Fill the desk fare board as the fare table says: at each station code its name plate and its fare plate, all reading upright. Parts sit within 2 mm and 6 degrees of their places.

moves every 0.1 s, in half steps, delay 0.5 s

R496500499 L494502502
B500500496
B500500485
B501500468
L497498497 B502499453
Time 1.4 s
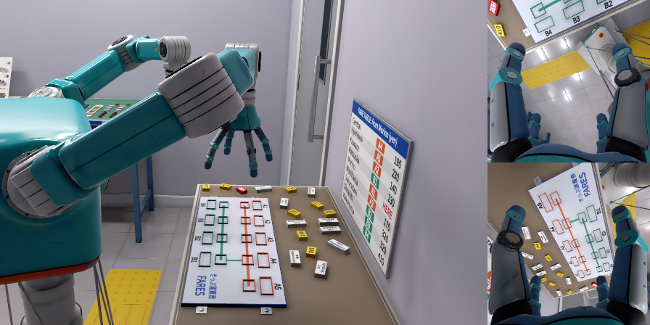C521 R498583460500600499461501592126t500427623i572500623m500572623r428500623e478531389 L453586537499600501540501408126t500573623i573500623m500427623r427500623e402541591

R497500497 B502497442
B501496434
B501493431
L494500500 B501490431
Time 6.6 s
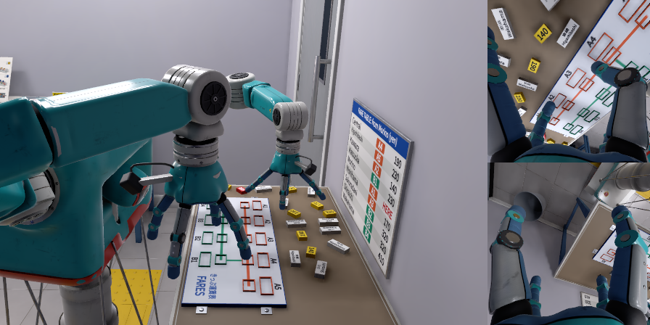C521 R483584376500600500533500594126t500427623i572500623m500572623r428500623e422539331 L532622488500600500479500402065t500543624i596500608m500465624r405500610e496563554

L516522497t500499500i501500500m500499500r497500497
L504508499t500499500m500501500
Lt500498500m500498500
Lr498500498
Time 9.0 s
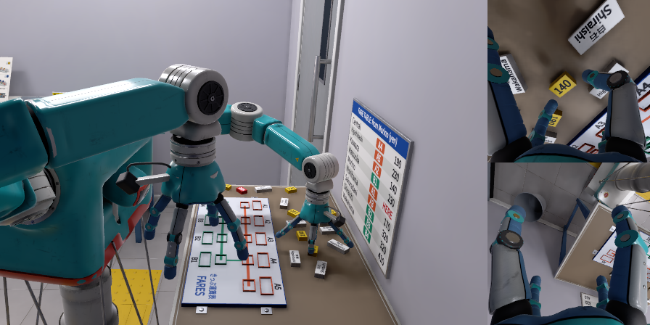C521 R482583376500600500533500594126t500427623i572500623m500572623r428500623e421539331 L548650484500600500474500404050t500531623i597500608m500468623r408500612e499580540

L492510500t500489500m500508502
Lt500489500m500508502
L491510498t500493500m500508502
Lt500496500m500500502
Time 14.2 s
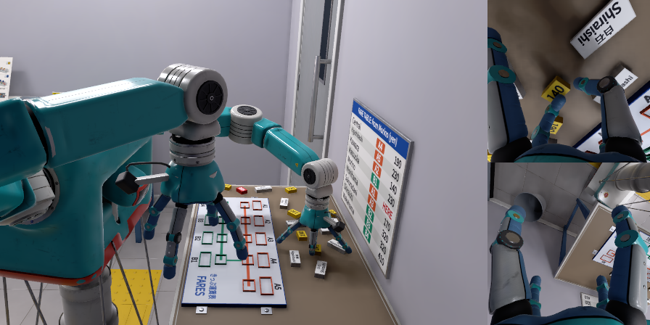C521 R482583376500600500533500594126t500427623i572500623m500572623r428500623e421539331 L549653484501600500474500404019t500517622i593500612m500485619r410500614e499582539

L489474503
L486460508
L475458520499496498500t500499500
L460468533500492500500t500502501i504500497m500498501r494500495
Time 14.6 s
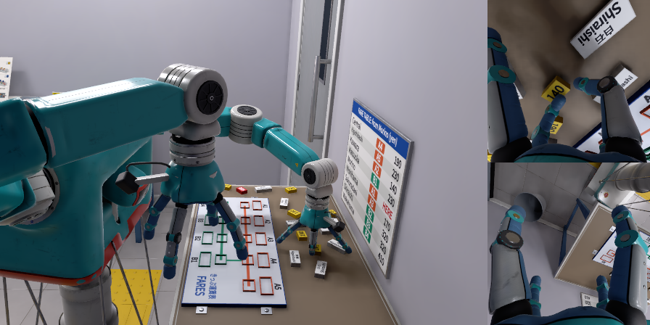C521 R482583376500600500533500594126t500427623i572500623m500572623r428500623e421539331 L549652484500600500474500404020t500517622i593500612m500485620r410500614e499581539

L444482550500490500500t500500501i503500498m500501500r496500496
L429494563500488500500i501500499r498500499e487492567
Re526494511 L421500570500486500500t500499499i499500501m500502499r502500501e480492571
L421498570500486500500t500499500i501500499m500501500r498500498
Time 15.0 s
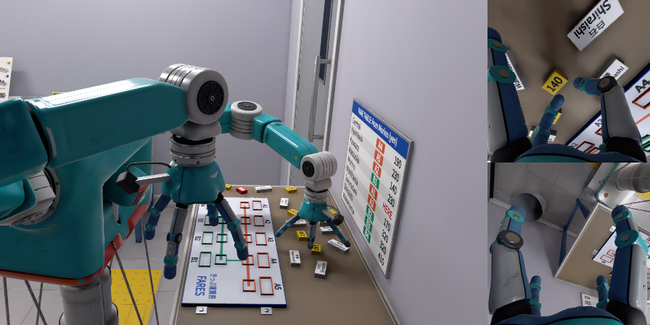C521 R482583376500600500533500594126t500427623i572500623m500572623r428500623e421539331 L546646486500600500475500403022t500517622i593500612m500482622r410500614e498577544

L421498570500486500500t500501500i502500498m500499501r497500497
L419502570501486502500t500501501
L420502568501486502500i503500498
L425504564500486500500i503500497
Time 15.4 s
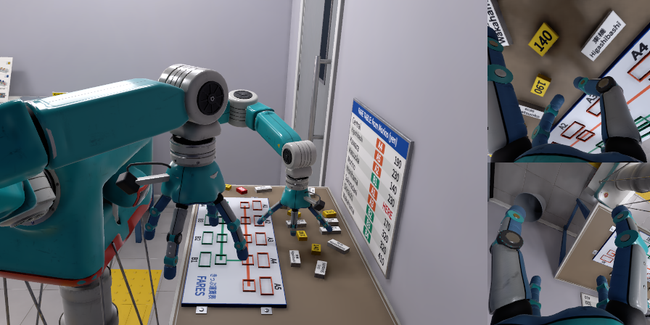C521 R482583376499600500533500594126t500427623i572500623m500572623r428500623e421539331 L533644499501600500483500401022t500517623i594500610m500483622r407500611e494573562

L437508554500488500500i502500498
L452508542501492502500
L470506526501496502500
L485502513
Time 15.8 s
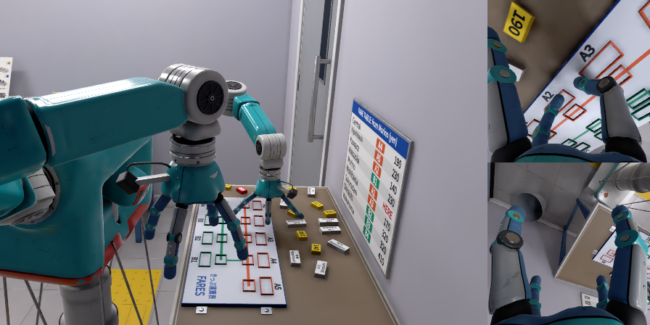C521 R482583376499600500533500594126t500427623i572500623m500572623r428500623e421538331 L516645514501600500494500400023t500518623i594500610m500482623r404500609e485570580

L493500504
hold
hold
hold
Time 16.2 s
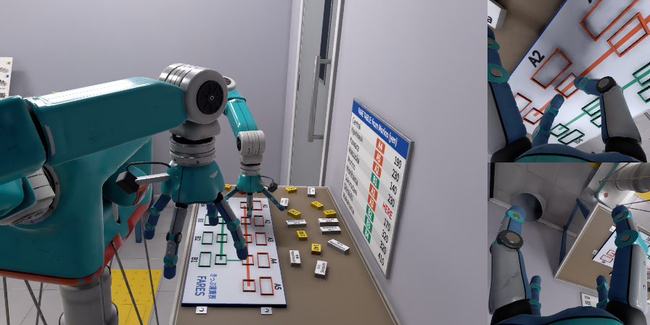C521 R482583376500600500533500594126t500427623i572500623m500572623r428500623e421538331 L506646523500600500500500400023t500518623i596500608m500482623r404500608e478569589

Lt500501500m500499500
L501496498t500509500m500491500
L510494491t500513500m500487500
L529492477500504500500t500511500
L549490460500506500500
L571490443500508500500e560510423
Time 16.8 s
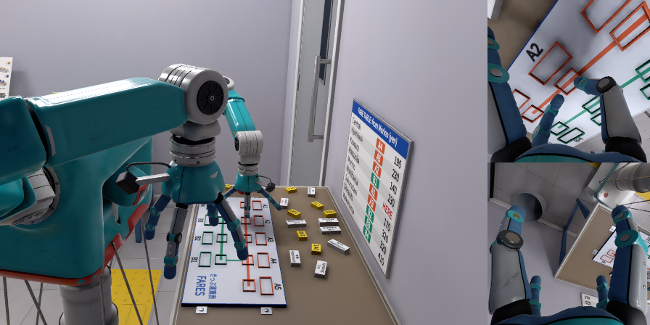C521 R482583376500600500533500594126t500427623i572500623m500572623r428500623e421538331 L506646524500600500500500400024t500518623i596500608m500482623r404500608e477569589

L586490432500510500500e565518403
L595492426499512498500e563526391
L596496423499512498500
L596500425499512498500
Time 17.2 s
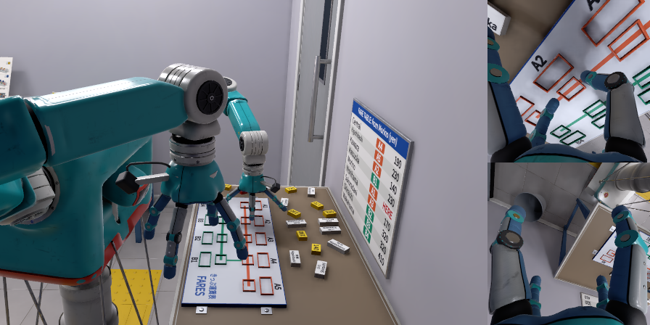C521 R482583376500600500533500594126t500427623i572500623m500572623r428500623e421538331 L512645519500600500498500400048t500531623i596500608m500470623r404500608e482570584

L589504429500512500500
L574506440500510500500
L555506454499508498500
L532504474
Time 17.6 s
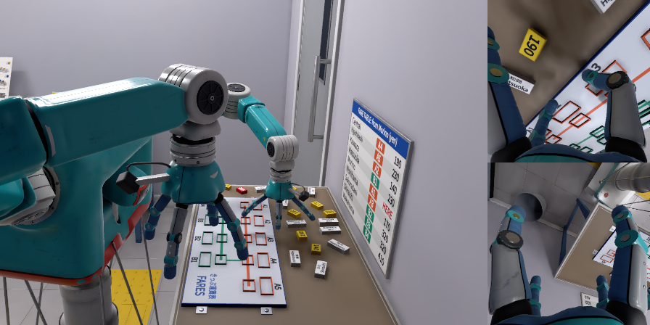C521 R482583376500600500533500594126t500427623i572500623m500572623r428500623e421538331 L533644503500600500490500401049t500531623i596500608m500469623r404500608e493572565

L512502490
hold
L496498501
hold
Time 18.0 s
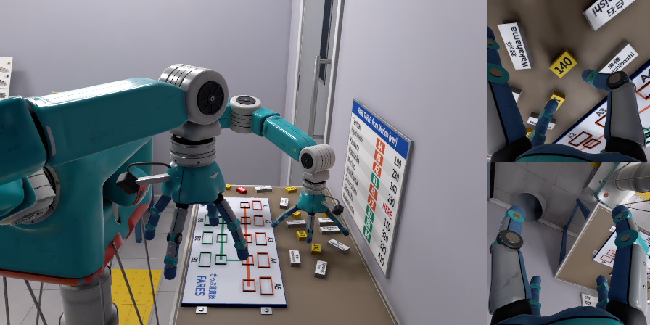C521 R482583376500600500533500594126t500427623i572500623m500572623r428500623e421538331 L550646489499600500482500402050t500531623i596500608m500469623r404500608e498577543

hold
L492510502
L493522504
L492526502
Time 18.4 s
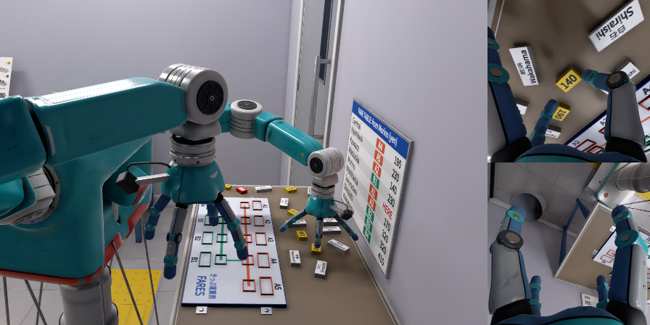C521 R482583376500600500533500594126t500427623i572500623m500572623r428500623e421538331 L552647488500600500481500402050t500531623i596500608m500469623r404500608e499578540

L494520502
L494516502
L494510502
L492504500
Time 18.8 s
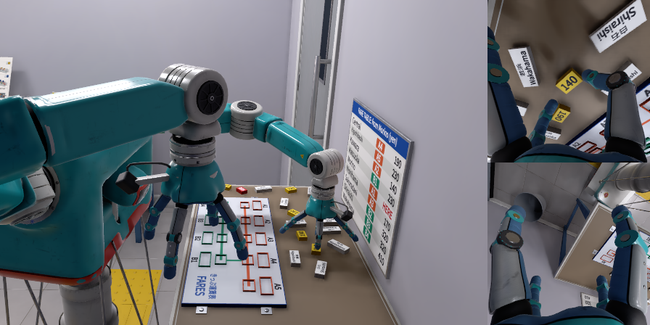C521 R482583376500600500533500594126t500427623i572500623m500572623r428500623e421538331 L552649488500600500482500402050t500531623i596500608m500469623r404500608e499579540

hold
hold
Lt500495500m500504500
Lt500487500m500512500
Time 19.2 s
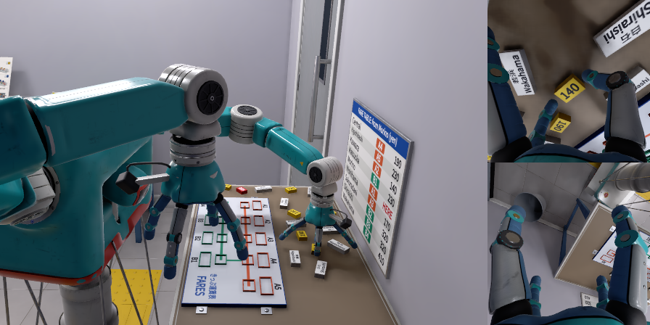C521 R482583376500600500533500594126t500427623i572500623m500572623r428500623e421538331 L552654488500600500482500402050t500531623i596500608m500469623r404500608e498582539

hold
L494496502t500497499m500503499
Lt500498498i497500502m500503498r501500501
Li496500504
Lt500496499m500505499r502500502
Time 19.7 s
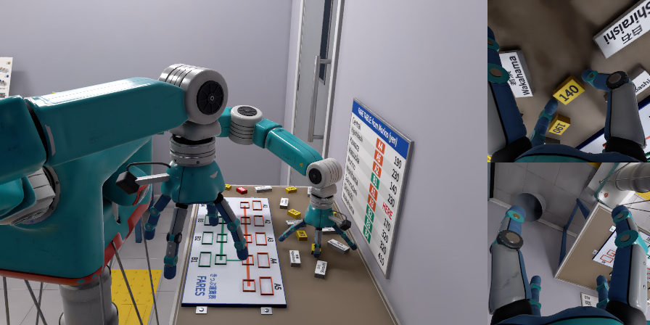C521 R482583376500600500533500594126t500427623i572500623m500572623r428500623e421538331 L552654488500600500482500402045t500529623i596500608m500470623r404500608e498582539

L494490502i496500503r502500502
L492482502i499500501r503500502
L490468503m500505499r503500503
L485458507i499500501r503500502
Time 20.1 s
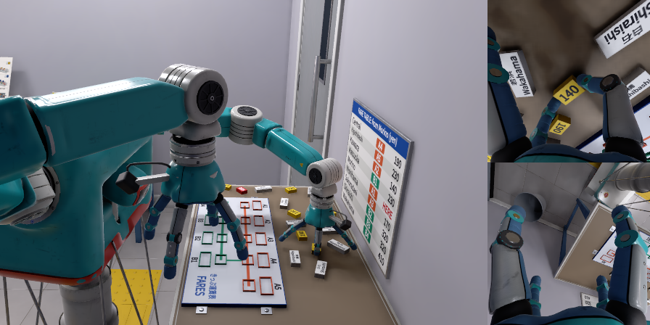C521 R482583376500600500533500594126t500427623i572500623m500572623r428500623e421538331 L552654488500600500482500402033t500522623i594500610m500476623r405500609e498582539

L472460519500498500500i500500499r503500502
L459468529500496500500
L440482545500492500500i500500499r501500501
L425492556500490500500i499500501
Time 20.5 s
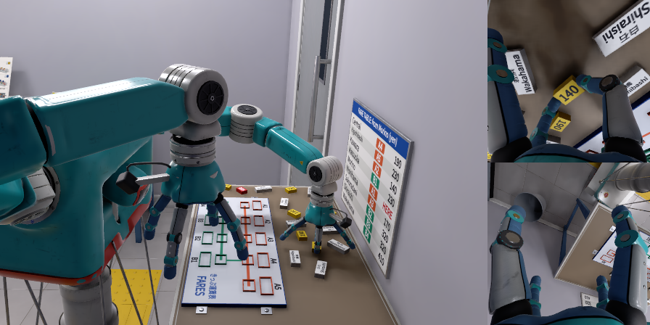C521 R482583376500600500533500594126t500427623i572500623m500572623r428500623e421538331 L552651488500600500481500402033t500522623i593500612m500476623r407500611e499580540

L417498563500490500500
L415498563500490500500
L413500564500490500500
L413500564501490502500
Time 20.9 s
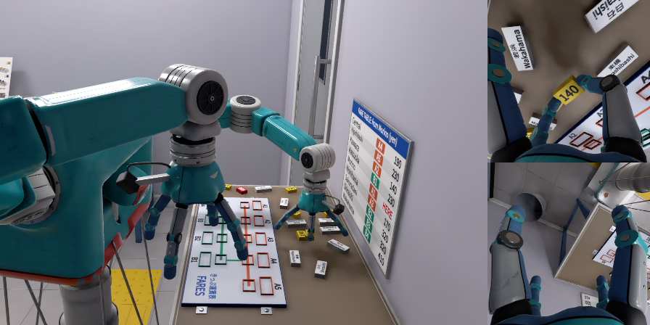C521 R482583376499600500533500594126t500427623i572500623m500572623r428500623e421538331 L544644494500600500485500401033t500522623i591500612m500476623r410500613e497575552

L413502564501490502500
Re526498509 L418504560500492500500e465494550
L430506550500494500500
L445508540502494501500
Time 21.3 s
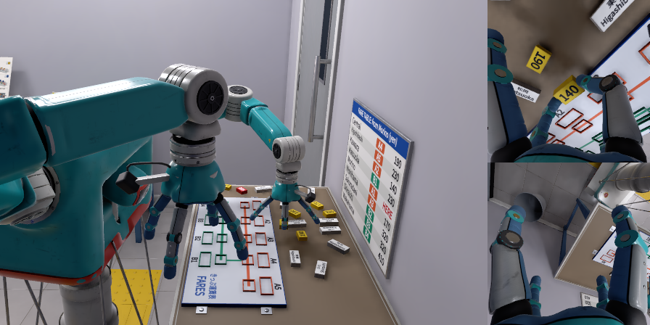C521 R482583376499600500533500594126t500427623i572500623m500572623r428500623e421538331 L527644508501600499492500400033t500522623i590500613m500476623r410500614e490572572

L465508523
L483504512
hold
L496498501500500500500
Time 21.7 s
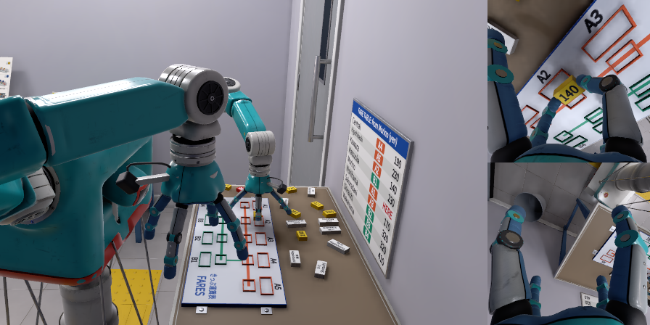C521 R482583376500600500533500594126t500427623i572500623m500572623r428500623e421538331 L510645520501600499498499400033t500522623i590500613m500476623r410500614e480569586

hold
hold
L494504500500498500500
L492512500
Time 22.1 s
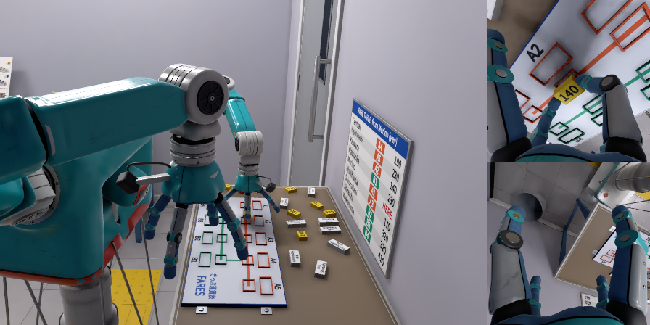C521 R482583376500600500533500594126t500427623i572500623m500572623r428500623e421538331 L506647524500600500500500400033t500522623i590500613m500476623r410500614e477569589

L494516502
L496514501
L498510501
L498506501
L496504501
Lt500498500
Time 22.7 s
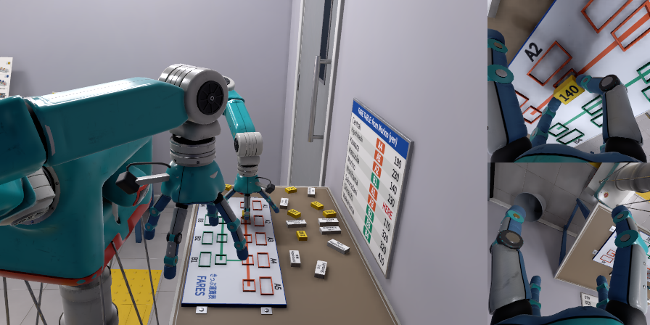C521 R482583376500600500533500594126t500427623i572500623m500572623r428500623e421538331 L505648524500600500501500400033t500522623i590500613m500476623r410500614e478570589

Lt500499500m500501500
L498498499t500501500m500499500
Lt500502499m500497500
Lt500503500m500496500
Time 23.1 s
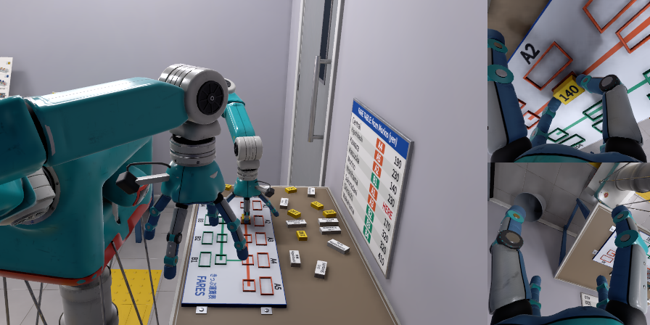C521 R482583376500600500533500594126t500427623i572500623m500572623r428500623e421538331 L505651524500600500501500400033t500522623i590500613m500476623r410500614e478571589

Lt500504500m500495500
Lt500505500i503500498r497500498
Lt500504500i504500497r495500496
Li504500496r495500496
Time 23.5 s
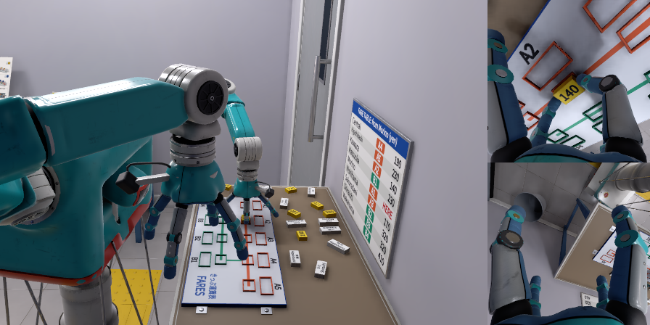C521 R482583376500600500533500594126t500427623i572500623m500572623r428500623e421538331 L505651524500600500501500400035t500523624i590500613m500475624r410500614e478571589

hold
L496498501i503500497r498500498
L496494501i503500497
L496488501r499500499
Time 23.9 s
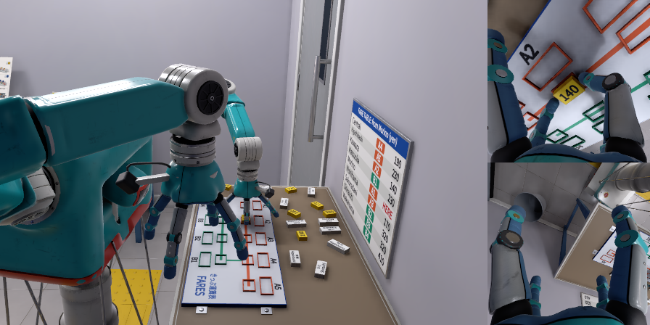C521 R482583376500600500533500594126t500427623i572500623m500572623r428500623e421538331 L505651524500600500501500400044t500528623i592500612m500470624r409500613e478571589

L501478502
L506470505500504500500t500496500m500505500
L525470513500514500500t500497499i503500498m500505498r501500501
L545478526500524500500t500497500i504500497m500504500r499500500
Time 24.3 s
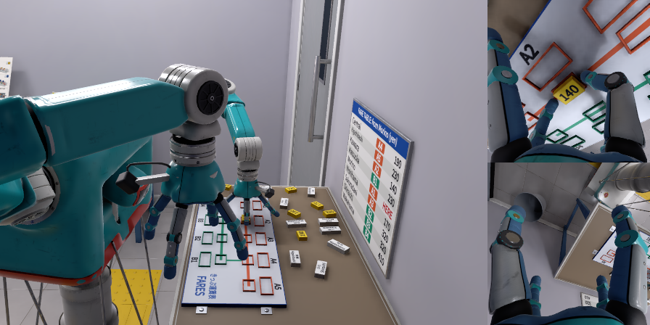C521 R482583376500600500533500594126t500427623i572500623m500572623r428500623e421538331 L505651524500600500501500400047t500529623i593500612m500470624r405500610e478571589

L570486539500536500500m500502500
L588492549499544498500
L598498554499550498500
L603500557500552500500
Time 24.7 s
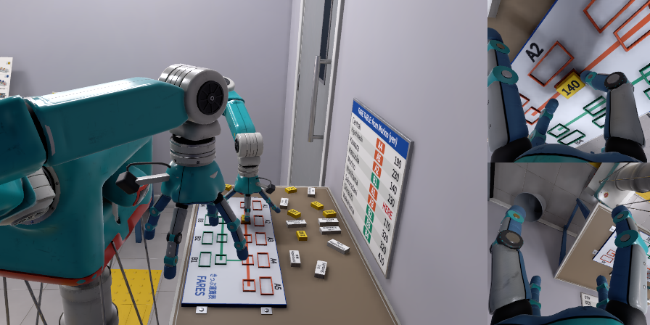C521 R482583376500600500533500594126t500427623i572500623m500572623r428500623e421538331 L507646525500600500498500400043t500528623i592500612m500472624r404500609e477569590

L603498557502552499500
L600498555502552499500
L595500553499552498500
L588502551499548498500
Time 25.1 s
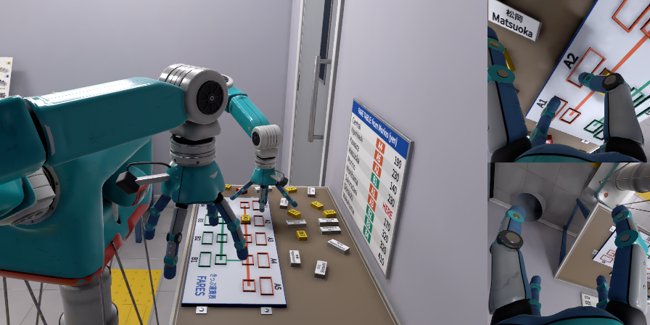C521 R482583376500600500533500594126t500427623i572500623m500572623r428500623e421538331 L524644533500600499471500404038t500526623i595500610m500474623r404500609e477569589

L576504544501542498500
L558506535502534499500
L534504521502522499500
L512502511499512498500
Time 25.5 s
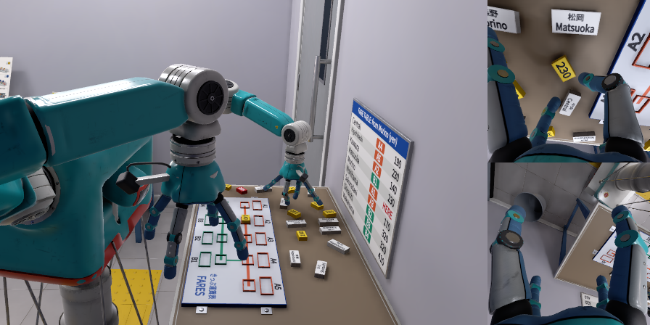C521 R482583376500600500533500594126t500427623i572500623m500572623r428500623e421538331 L547645545499600500438499422038t500526623i595500610m500475623r405500610e483573582

L499498504499506498500
hold
hold
hold
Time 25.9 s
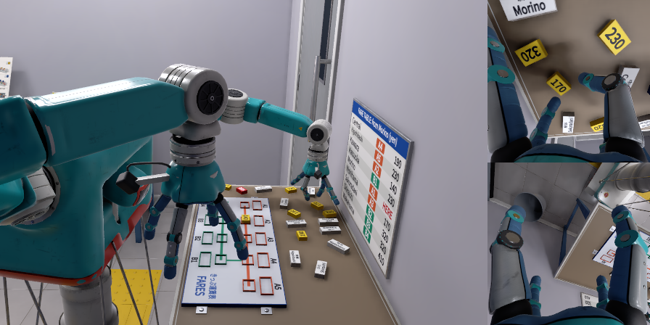C521 R482583376500600500533500594126t500427623i572500623m500572623r428500623e421538331 L563646554499600499418499442038t500526623i595500610m500475623r405500610e490578571

L489510499
L489522499
L489526499
L489522499
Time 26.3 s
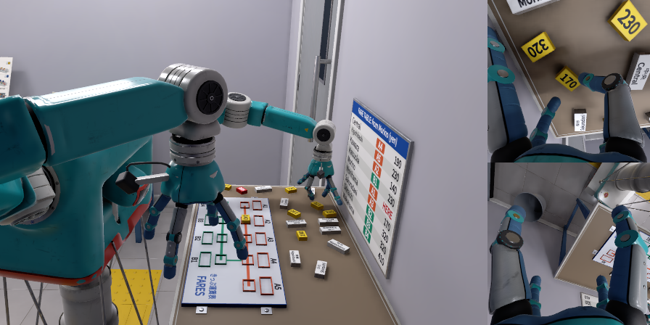C521 R482583376500600500533500594126t500427623i572500623m500572623r428500623e421538331 L565647554499600499416499446038t500526623i595500610m500475623r405500610e491579570

L489516497
L489510497t500495500m500505500r499500499
Lt500487500m500512500
Lm500512500
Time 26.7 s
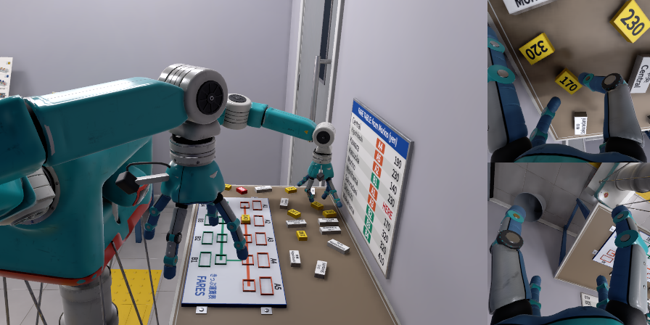C521 R482583376500600500533500594126t500427623i572500623m500572623r428500623e421538331 L565650554499600499416499446038t500526623i595500610m500475623r405500610e491581569

Lt500497498i500500499m500505498r499500499
Lt500498498i499500501m500505497r501500500
Lr501500501
Lt500496499m500504499
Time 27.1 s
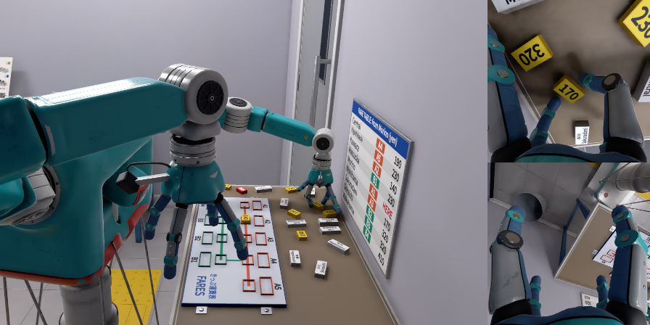C521 R482583376500600500533500594126t500427623i572500623m500572623r428500623e421538331 L565654554499600499416499446033t500523623i595500610m500477624r405500610e491583569

L489490499i499500500
L489480499502498499500
L487466498502496499500
L483458493500492500500i498500502m500505498r501500500
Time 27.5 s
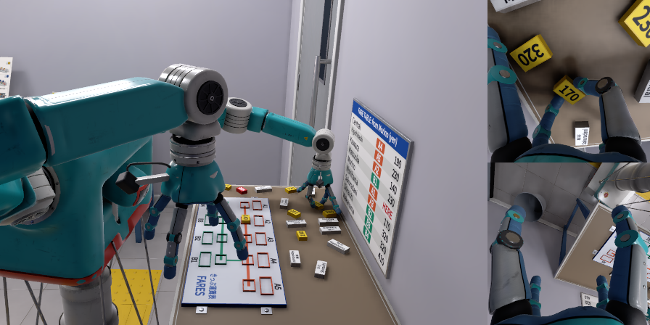C521 R482583376500600500533500594126t500427623i572500623m500572623r428500623e421538331 L565654554500600499416499446021t500517623i593500611m500483623r407500611e491583569

L475460480499480498500
L464468469499462498500
L449480457500444500500i499500501r502500502e499488498
L440490445498428501500i501500499r502500502e499486498
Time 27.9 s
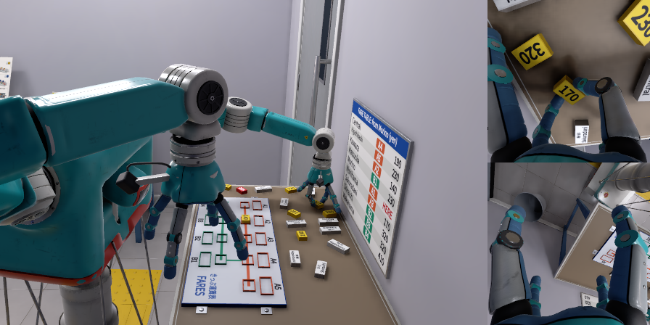C521 R482583376500600500533500594126t500427623i572500623m500572623r428500623e421538331 L565652554500600500417500445021t500516623i592500612m500482624r407500611e491581570

L433496439498420501500e505496494
L431498437500416500500e504498493
L430500435500414500500
L430498435500414500500
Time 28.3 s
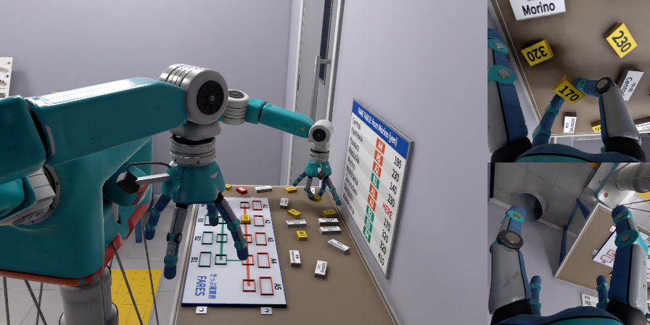C521 R482583376500600500533500594126t500427623i572500623m500572623r428500623e421538331 L560645550500600500430500429021t500516623i590500613m500482624r408500612e488575576

L430498435498414501500
L428498436498414501500
L429498438500414500500
L430498435500416500500
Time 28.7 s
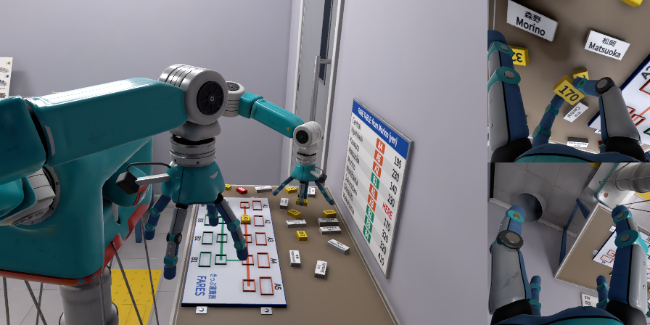C521 R482583376500600500533500594126t500427623i572500623m500572623r428500623e421538331 L546644537500600500482500402021t500516623i589500615m500482624r410500614e485570580

L430498435498416501500
Re528498510 L430500435499414502500e525504459
L431502437499416502500
L434504441500420500500
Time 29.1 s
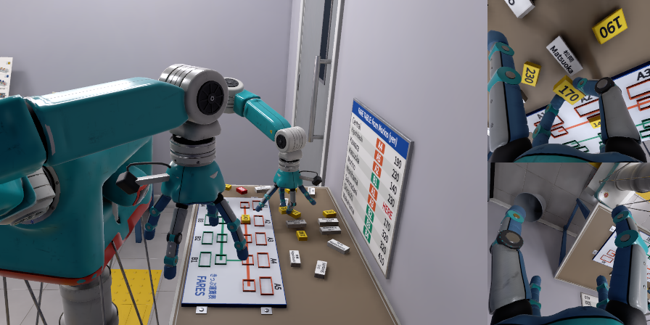C521 R482583376499600500533500594126t500427623i572500623m500572623r428500623e421538331 L531644523501600500543500410021t500516623i589500615m500482624r410500614e485569579

L443506448500432500500
L457506461500446500500
L472504477500466500500
L486502489500484500500
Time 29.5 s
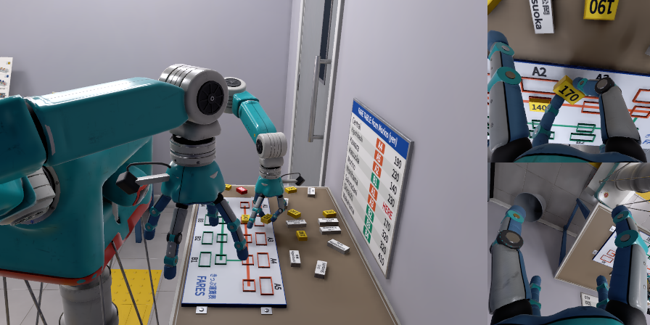C521 R482583376499600500533500594126t500427623i572500623m500572623r428500623e421538331 L517644509500600500588500452021t500516623i589500615m500482624r410500614e489568573

L493500496498494501500
L496500499
L496498499500498500500
hold
